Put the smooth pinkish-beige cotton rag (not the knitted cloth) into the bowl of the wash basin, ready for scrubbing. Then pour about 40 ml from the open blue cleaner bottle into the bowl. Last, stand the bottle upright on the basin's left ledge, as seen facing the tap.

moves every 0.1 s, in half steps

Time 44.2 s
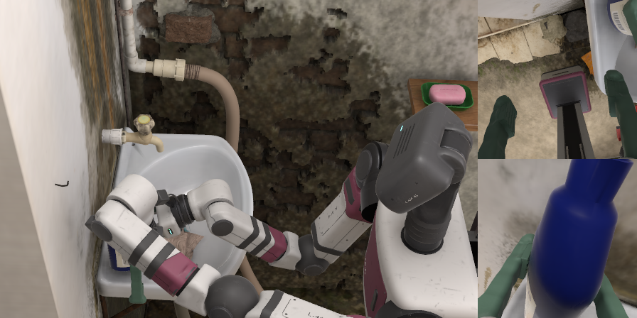C546 R442810500406528481480502598047e546827500 L460800466500600500503500600100e502761425

R499514498
R499514498
hold
hold
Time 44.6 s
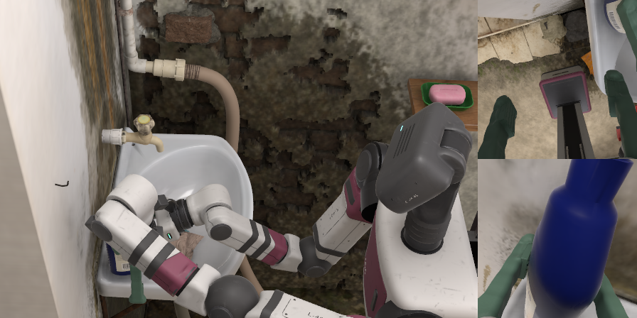C546 R442813500406528481480502598047e547828500 L460800466500600500503500600100e502761425

hold
R502500499500500500539
hold
hold
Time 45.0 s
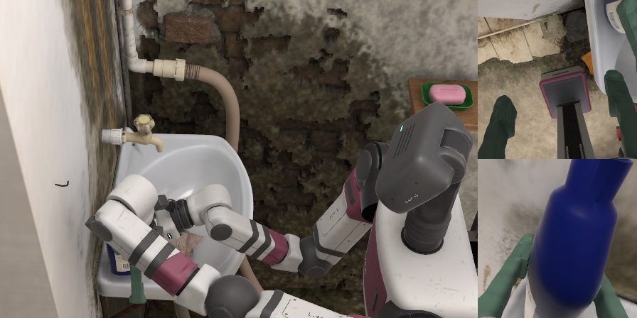C546 R442813499406528481480502598047e547828500 L460800466500600500503500600100e502761425

hold
hold
hold
hold
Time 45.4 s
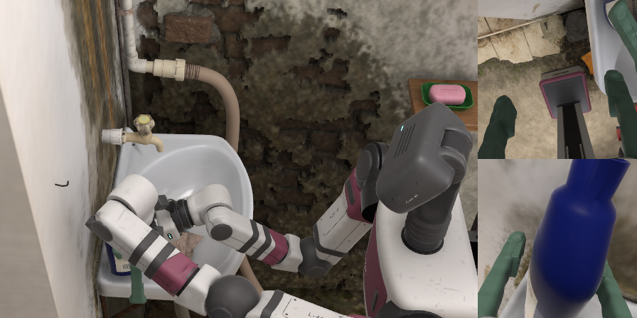C546 R442813499406528481480502598075e547828500 L460800466500600500503500600100e502761425

hold
hold
hold
R507498502
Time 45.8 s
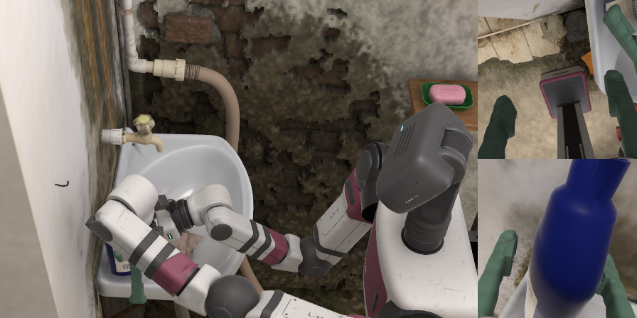C546 R442813499406528481480502598086e547828500 L460800466500600500503500600100e502761425

R528494506
R549492511
R561488513
R565486518500498500500
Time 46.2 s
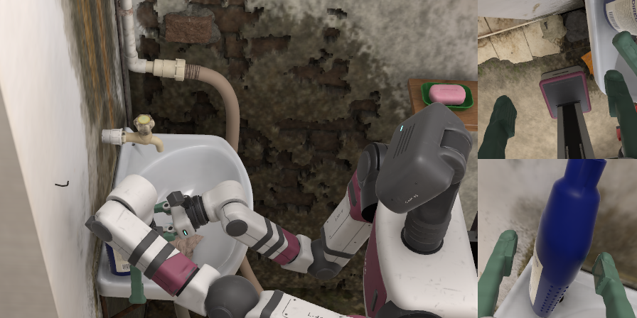C546 R450812501406528481481502598086e553830500 L460800466500600500503500600100e502761425

R564486527500492500500
R558484533500486500500
R549486532500484500500
R536488527500486500500
